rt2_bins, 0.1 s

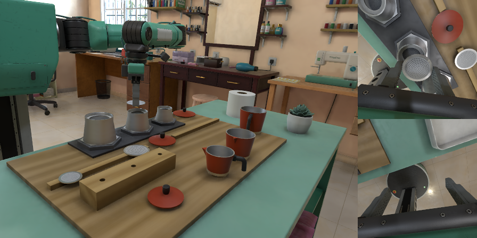R 380 -196 267, 1 0 -100, 0 -100 0, 110. L 413 303 132, 0 -1 -100, 83 -56 1, 59. Base. Camera 1099 -144 337, -69 65 -31, 67 74 6

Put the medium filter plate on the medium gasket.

0 128 128 128 128 128 128 0 126 131 125 128 128 128 125 128 128 128
